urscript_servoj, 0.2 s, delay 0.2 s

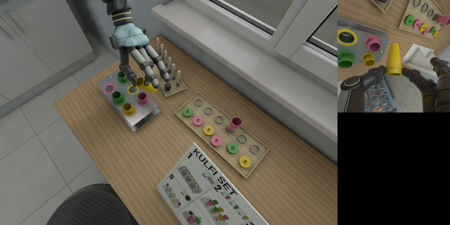R joints -34 69 -56 84 22 75 75, 707 -97 207, -46 -43 -78, 2 -88 48, 33, tips 0 -29 176, 30 95 176, 0 27 178, -30 97 176. Torso joints 624. Base. Camera 422 -352 689, 39 20 -90, 43 -90 -2
servoj([-0.5921, 1.2006, -0.9847, 1.4579, 0.3844, 1.3028, 1.3176])
rq_move(200)
set_thumb([0.000, -0.029, 0.176])
set_index([0.030, 0.095, 0.176])
set_middle([0.000, 0.027, 0.178])
set_ring([-0.030, 0.097, 0.176])
set_torso([0.624])
set_base([0.000, 0.000, 0.0000])

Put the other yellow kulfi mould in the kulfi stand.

servoj([-0.5020, 1.2202, -0.8043, 1.2156, 0.2709, 1.5581, 0.9190])
rq_move(225)
set_thumb([0.000, -0.018, 0.173])
set_index([0.030, 0.094, 0.176])
set_middle([0.000, 0.010, 0.173])
set_base([0.000, 0.000, 0.0001])
